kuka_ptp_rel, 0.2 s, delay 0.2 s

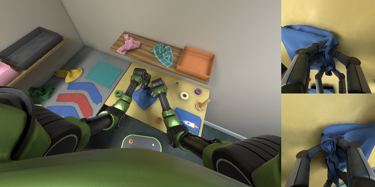R joints -21 10 83 -22 -76 -118, 528 -58 19, -13 19 -97, -78 58 22, 0, tips 0 -8 142, 12 9 144, -12 9 144. L joints -17 18 76 16 -64 158, 586 32 47, -12 1 -99, 79 -61 -10, 1, tips 0 8 141, 12 -11 144, -12 -9 144. Torso joints 670. Base. Camera 97 8 876, 45 6 -89, 13 -99 0

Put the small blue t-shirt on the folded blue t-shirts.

R: PTP_REL {A1 -0.31, A2 -0.05, A3 0.56, A4 -0.47, A5 -0.66, A6 0.06}
R: SET_thumb({thumb_x 0.0, thumb_y 1.1, thumb_z -0.2})
R: SET_middle({middle_x 0.0, middle_y -1.6, middle_z -0.7})
L: GRIP(0.0)
